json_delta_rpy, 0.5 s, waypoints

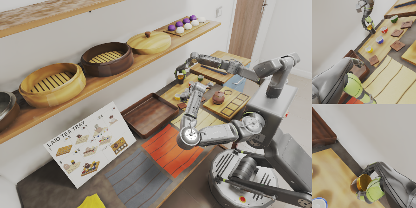R 692 -102 98, 0 1 -100, 98 22 1, 43, tips 15 16 124, 24 74 125, 6 75 125, -10 41 57, -21 40 52. L 421 171 145, 0 0 -100, -94 34 0, 96, tips 15 12 123, 24 -106 124, 7 -106 126, -10 -40 66, -22 -39 59. Base. Camera -74 903 939, 56 -50 -66, -73 -67 -11

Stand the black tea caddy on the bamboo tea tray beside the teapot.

{"right": {"position": {"x": -74.1, "y": -30.4, "z": 27.1}, "rotation": {"roll": 0.0, "pitch": 0.2, "yaw": 7.6}, "grip": 0.29, "thumb": {"thumb_x": 1.0, "thumb_y": 19.0, "thumb_z": -3.0}, "index": {"index_x": -1.0, "index_y": -9.2, "index_z": -1.6}, "middle": {"middle_x": -0.2, "middle_y": -9.1, "middle_z": -2.7}, "ring": {"ring_x": -1.0, "ring_y": 1.2, "ring_z": -1.3}, "little": {"little_x": 0.1, "little_y": 0.8, "little_z": -0.7}}, "left": {"position": {"x": -0.3, "y": -0.5, "z": 0.2}, "rotation": {"roll": 0.1, "pitch": -0.1, "yaw": 0.1}, "thumb": {"thumb_x": 0.1, "thumb_y": 0.0, "thumb_z": 0.1}, "index": {"index_x": 0.0, "index_y": -0.2, "index_z": 0.7}, "middle": {"middle_x": 0.1, "middle_y": 0.0, "middle_z": 0.0}, "ring": {"ring_x": -0.1, "ring_y": -0.2, "ring_z": -0.7}, "little": {"little_x": 0.2, "little_y": 0.0, "little_z": 0.1}}}
